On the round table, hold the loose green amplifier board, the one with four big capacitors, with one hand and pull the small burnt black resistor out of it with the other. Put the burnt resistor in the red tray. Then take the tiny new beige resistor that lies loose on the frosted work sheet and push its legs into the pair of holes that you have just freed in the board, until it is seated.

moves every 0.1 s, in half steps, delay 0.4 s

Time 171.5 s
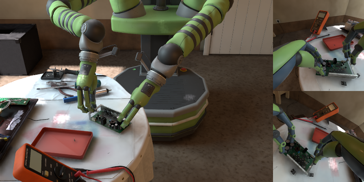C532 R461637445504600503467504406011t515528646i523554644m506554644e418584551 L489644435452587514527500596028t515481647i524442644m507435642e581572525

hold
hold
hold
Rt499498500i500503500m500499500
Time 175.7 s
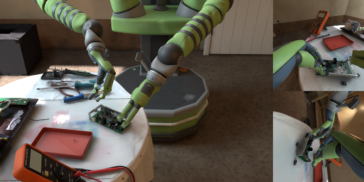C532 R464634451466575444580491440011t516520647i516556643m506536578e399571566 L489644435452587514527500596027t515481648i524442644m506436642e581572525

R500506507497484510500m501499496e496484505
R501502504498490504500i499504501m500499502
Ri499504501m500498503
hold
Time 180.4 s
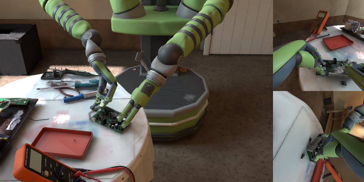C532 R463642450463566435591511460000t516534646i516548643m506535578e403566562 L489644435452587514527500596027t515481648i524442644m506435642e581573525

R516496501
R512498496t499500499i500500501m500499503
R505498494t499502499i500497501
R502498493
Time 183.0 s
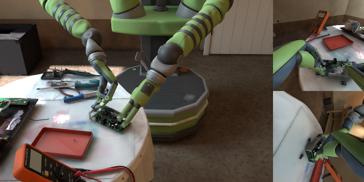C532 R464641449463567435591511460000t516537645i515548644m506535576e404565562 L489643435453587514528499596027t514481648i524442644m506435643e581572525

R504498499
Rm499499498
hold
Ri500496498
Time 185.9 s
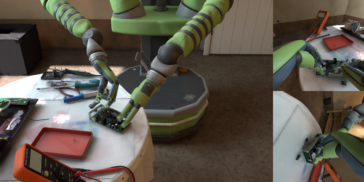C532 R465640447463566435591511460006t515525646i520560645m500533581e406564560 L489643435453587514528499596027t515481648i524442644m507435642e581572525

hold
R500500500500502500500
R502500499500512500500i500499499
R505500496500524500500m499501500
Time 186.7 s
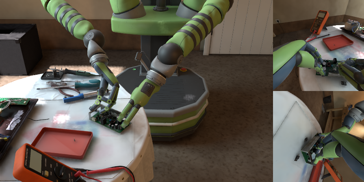C532 R465641445459567437588511455005t515526646i521560645m499533581e407567559 L489643435453587514528499596027t515481648i524442644m507435642e581572525

R504498495498538501500
R502496493500538500500
R501498494500538500500i500499500e542522469
R501498494500538500500
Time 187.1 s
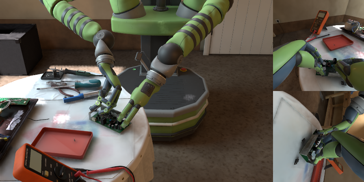C532 R465641445447567448577511437005t515526646i521560645m499533581e411572555 L489643435453587514528499596027t515481648i524442644m507435642e581572525

R501498494498538501500
R501496494498536501500
hold
R502498499500514500500m499500501
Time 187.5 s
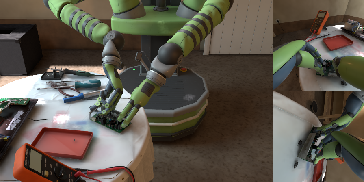C532 R464641444436567463559511420005t515526646i521560645m499533581e418575550 L489644435453587514528499596027t515481648i524442644m507435642e581572525

hold
hold
Rt501500500
hold
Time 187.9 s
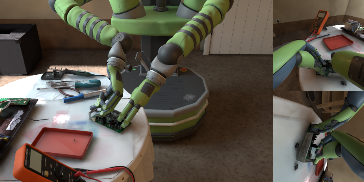C532 R464641444431567471547511413005t515526646i521560645m499533581e423576546 L489643435453587514528499596027t515481648i524442644m507435642e581572525

hold
R501496502
R501492504500492500500
R503490508500480500500e473500517
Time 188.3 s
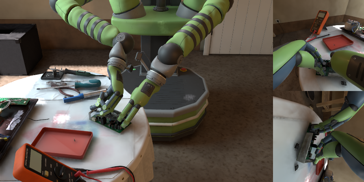C532 R464641444431567472547511412005t515526646i521559645m499533581e424576546 L489643435453587514528499596027t515481648i524442644m507435642e581572525

R503490510500468500500e459494528
R504494512500460500500
R502496513498458501500t499500500 L501500502
R502500513500458500500 L501502502
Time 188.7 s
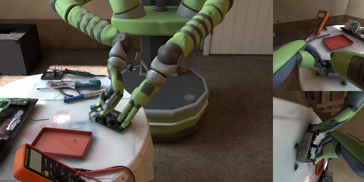C532 R464640444432567469550511414005t515526646i521559645m499533581e422575547 L489643435453587514528499596027t515481648i524442644m507436642e581572525

R501498512500458500500i501500500
R498496511500458500500
R499496508500466500500e467490527
R498498507500478500500i499500500
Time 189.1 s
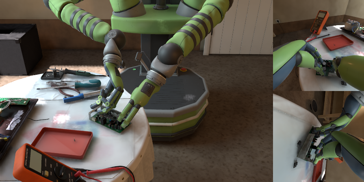C532 R465640445441566454569511428005t515526646i521559645m499533581e414573552 L489644435452587514528499596027t515481648i524442644m507436642e581572525

hold
hold
hold
hold
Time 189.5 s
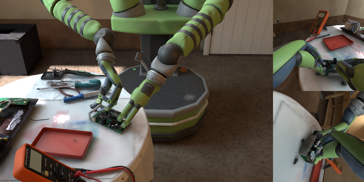C532 R466640446451566443582511444005t515526646i522560645m499533581e409571557 L489644435452587514528499596028t516481648i524442644m507436642e581572525

R501500494
R500500490
R501502492i499499500
R502504496 L500502503
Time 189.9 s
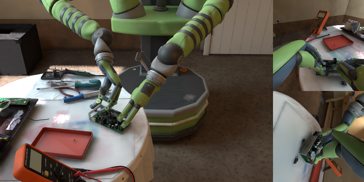C532 R466640446452566442583511445006t515526646i521560645m499533581e408571557 L489644435452587514528499596027t515481648i524442644m507436642e581572525

R502504499m500501500
R500504500
hold
hold
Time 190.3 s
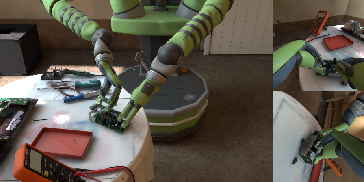C532 R466640444452566442583511445006t515526646i521560645m499533581e409571557 L489644435452587514528499596028t515481648i524442644m507436642e581572525

R500498500500504500500
R500498500500510500500
R500498500500512500500
R500498500500514500500
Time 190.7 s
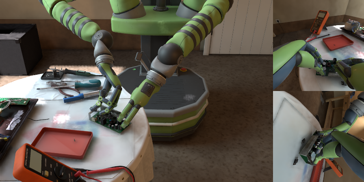C532 R466641444452566442583511445006t515526646i521560645m499533581e409572556 L489644435452587514528499596028t515481648i524442644m507436642e581572525

R500498500500514500500
R502498499500514500500m499500501
R503498500500514500500
R500496500498512501500
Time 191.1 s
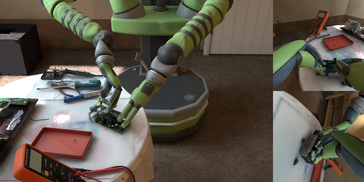C532 R465641444448567446578511439006t515526646i521560645m499533581e410573556 L489644435452587514528499596028t515481648i524442644m507436642e581572525

R500496500498508501500i500499500
hold
R501498502500502500500
hold
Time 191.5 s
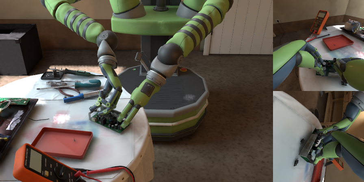C532 R465641444444567450574511433005t515526646i521560645m499533581e412574554 L489644435452587514528499596028t515481648i524442644m507436642e581572525

hold
hold
R500486500504504492500
R499476498510510483500
R498466497514514475500 Lt503473499i496520492
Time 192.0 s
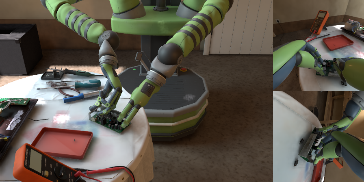C532 R465641444444566451573511432006t515526646i521560645m499533581e413574554 L489644435452587514528499596028t515481648i524442644m507436642e581572525

R495464496517518470500
R490468497518518467500
R485474496518518467500m500501501
R479482498516518468500e494502505
R476486498516518468500e490510507
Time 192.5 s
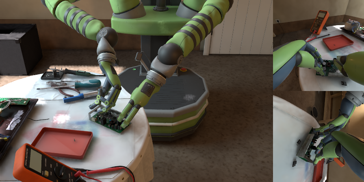C532 R464638444448574458570508429005t515526646i521560645m499533581e413571554 L489644435452587514528499596028t515481648i524442645m507436642e581572525

R474488499518518467500m500501500
R473488497518518467500
R474488499516518468500
R476490498516516471500
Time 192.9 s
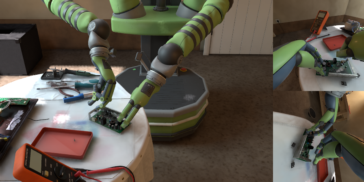C532 R462635444460587471563503422006t515526646i521560645m499533581e411570555 L489644435452587514528499596028t515481648i524442645m507436642e581572525

R480492500514514475500
R483494500510512480500
R490494500506508488500
R494496502
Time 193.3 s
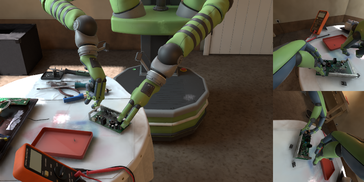C532 R459634445475595484555500416006t515526646i521560645m499533581e410571556 L489644435452587514528499596028t515481648i524442645m507436642e581572525

hold
R501498502
R501498502500500500500
hold
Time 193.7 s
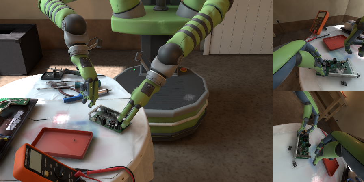C532 R456633445484598491549500413006t515526646i521560645m499533581e409572556 L489644435452587514528499596028t515481648i524442645m507436642e581572525

Rt505502500i501503501m498500501
Rt535519496i501529504m499501516
Rt558543481i504568495m500523552
Rt555565460i510587473m503578566
Rt521572447i507566468m503632526
Rt496553457i503533476m497610492
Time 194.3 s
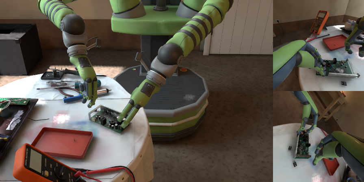C532 R456633445485598491549500413005t525530647i522568647m499532584e409572556 L489644435452587514528499596028t515481648i524442645m507436642e581572525

Rt485528477i498510491m500558476
Rt491507496i496497503m499511491
Rt498492507i490472522m500472515
Rt493474515i487431532m501410516
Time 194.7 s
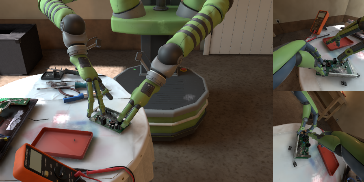C532 R456633445485598491549500413030t574614589i530658618m502661632e409572556 L489644435452587514528499596028t515481648i524442645m507436642e581572525

Rt480458513i489404523m503377472
Rt463446502i496422506m504404439
Rt465455493i501452494m502459441
Rt475471491i501483496m500493473
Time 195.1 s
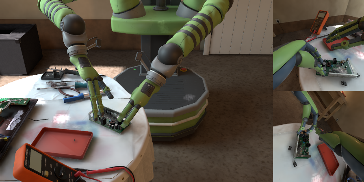C532 R456633445485598491549500413004t567609595i519628641m501629646e409572556 L489644435452587514528499596028t515481648i524442645m507436642e581572525

Rt489490493i500492497
Rt495494497i500496499m500500497 Lt502473499
R502498499498506497500i500497499
R503502498492516493500e495512504
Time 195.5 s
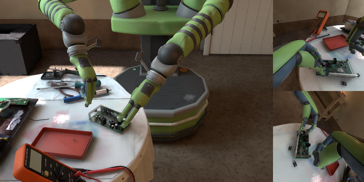C532 R456633445485598491549500413000t525552593i516545645m505533584e409572556 L489644435452587514528499596028t515481648i524442645m507436642e581572525

R503504498490524490500
R505506496486530488500
R504504495485534486500i499500500m501500499
R504508495485534486500e489526513
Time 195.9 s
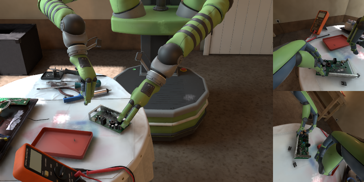C532 R457634444486599491546498411000t522548591i516542644m505534582e409572557 L489644435452587514527499596028t515481648i524442645m507436642e581572525

R505508496485534486500m501500500
R505508496485534486500
R505508496484536485500
R505508496484536485500
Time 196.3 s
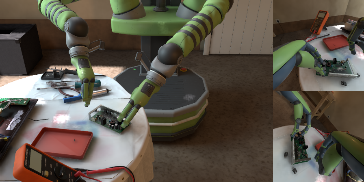C532 R457635443491598485529488405000t522548591i515542644m506534581e407575559 L489644435452587514527499596028t515481648i524442645m507436642e581573525

R506508495484534485500
R506508495485534486500
R506514498486530488500
R509526498490524490500
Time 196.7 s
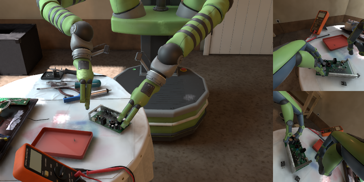C532 R458637442497597477505477403000t522548591i515542644m507534581e406581560 L489644435452587514527499596028t515481648i524442645m507436642e581572525

R511532502492516493500
R510532503
R508522504e509526498
R504512502e506520501
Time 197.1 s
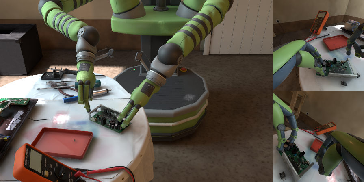C532 R459639441499596471488471405000t522548591i515542644m507534581e407588561 L489644435452587514527499596028t515481648i524442645m507436642e581572525

Re504510499
hold
hold
hold
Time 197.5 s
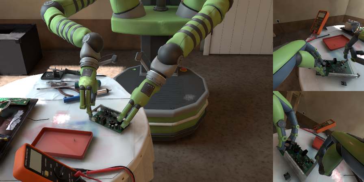C532 R461644441500595469484469406000t522548591i515542644m507534581e408593561 L489644435452587514527499596028t515481648i524442645m507436642e581572525

R501500502
R503504500
R504506502
R505506504
hold
R506502501
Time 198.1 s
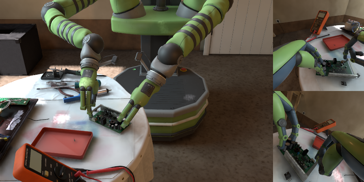C532 R460644441499595469484469406000t522548591i515542644m507534581e408593561 L489644435452587514527499596028t515481648i524442645m507436642e581572525

hold
R506498498
R504498499
R504498499
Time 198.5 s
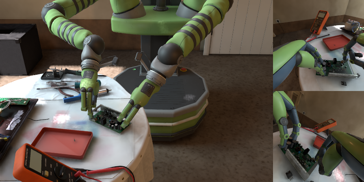C532 R461645441499595469484469406000t522548591i515542644m507534581e408594561 L489644435452587514527499596028t515481648i524442645m507436642e581572525

R504498499
R504498499
hold
hold
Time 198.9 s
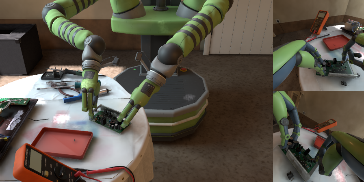C532 R462646441499595469484469406000t522548591i515542644m507534581e409594560 L489644435452587514527499596028t515481648i524442645m507436642e581572525

hold
R502496503496504505500
R502494506493508510500
R507494510487512517500
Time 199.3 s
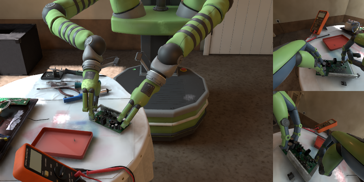C532 R462646440499595469484469406000t522548591i515542644m507534581e409594560 L489644435452587514527499596028t515481648i524442645m507436642e581572525

R514496512484514519500e514508489
R521500512484514519500e517466475
R516500508487512517500e517422465
R508500504491508512500e513424471
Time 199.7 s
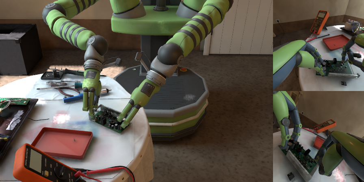C532 R462645441494594466482466408000t522548591i515542644m507534581e410595560 L489644435452587514527499596028t515481648i524442645m507436642e581572525

R500502503e508456484
R501502502
R503500500
R503500498i500499499
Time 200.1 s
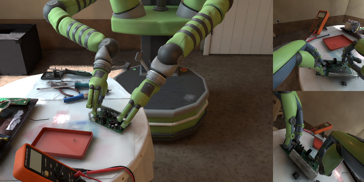C532 R464645442483590459480456412000t522548591i515542644m507534581e412586556 L489644435452587514527499596028t515481648i524442645m507436642e581572525

R503500498
R503500498
R503498498
R503498498
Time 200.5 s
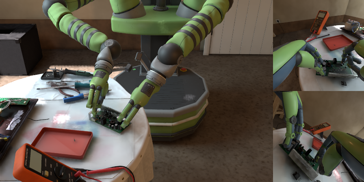C532 R464646442481589459480456413000t522548591i515542644m507534581e413585555 L489644435452587514527499596028t515481648i524442645m507436642e581572525

R503498498
R503498498
hold
hold
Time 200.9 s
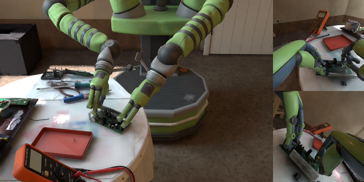C532 R464646441482589459480456413000t522548591i515542643m507534581e413585554 L489644435452587514527499596028t515481648i524442645m507436642e581572525

hold
R506498501e507492492
R511498502e508486491
R515500504e514478485
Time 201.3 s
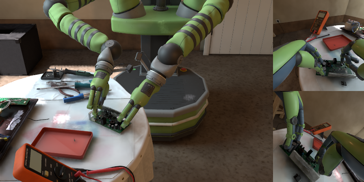C532 R465646441482589459480456413000t522548591i515541643m507534581e414585554 L489644435452587514527499596028t515481648i524442645m507436642e581572525

R514502505e510482490
R510504503e510486490
R507506502e506498495
R504504502
